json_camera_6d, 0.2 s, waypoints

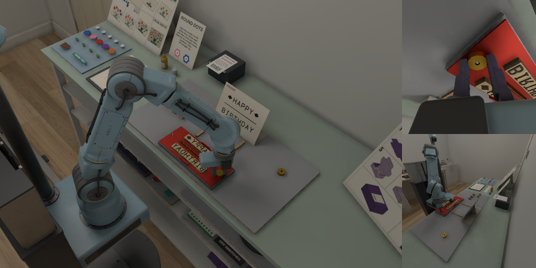R 73 122 1296, 0 68 73, -98 13 -11, 24. Camera 1087, 0 -67 -74
{"arm": {"position": [0.073, 0.122, 1.296], "rotation": [0.173, 0.721, -0.671, -0.985, 0.129, -0.115], "gripper": 0.024}}

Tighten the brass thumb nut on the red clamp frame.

{"arm": {"position": [0.072, 0.127, 1.293], "rotation": [-0.310, 0.701, -0.642, -0.951, -0.223, 0.216], "gripper": 0.016}}
